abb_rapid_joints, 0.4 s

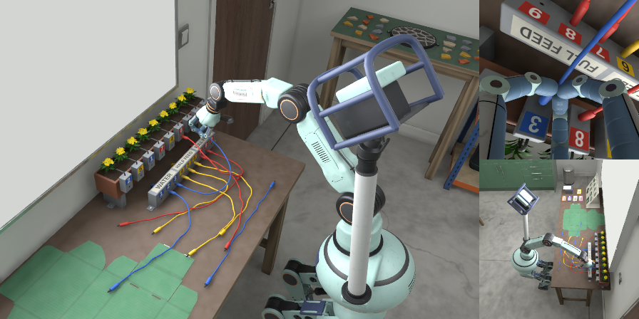R joints 16 33 71 12 43 -111, 650 -165 114, 37 -1 -93, 3 100 0, 0, tips 0 -11 132, 3 4 133, -7 5 133. Torso joints 137. Base. Camera -55 1090 1228, 29 -70 -65, -89 -44 8
MoveAbsJ [16.3,33.3,71.4,12.4,43.3,-111.3], vmax, fine, tool0;
g_MoveTo 0.0;
Set_thumb [0.0,-10.5,132.4];
Set_index [2.7,3.9,133.2];
Set_middle [-6.6,5.0,132.8];
Set_torso [137.0];
Set_base [0.0,0.0,0.0];

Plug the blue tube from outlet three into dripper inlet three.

MoveAbsJ [16.1,33.9,68.5,9.4,49.9,-109.0], vmax, fine, tool0;
g_MoveTo 31.0;
Set_thumb [0.0,14.3,108.6];
Set_index [-27.3,-16.1,90.3];
Set_middle [22.3,-13.0,94.8];
Set_base [0.6,0.0,0.0];
